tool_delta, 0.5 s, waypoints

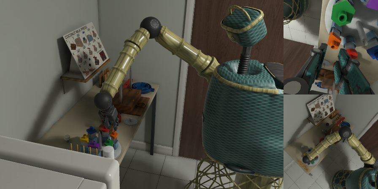R -138 827 1233, 14 88 45, -95 -1 31, 27. Camera 1005, 1 46 89, 100 -2 0

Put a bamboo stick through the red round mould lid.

R566477430530532577500
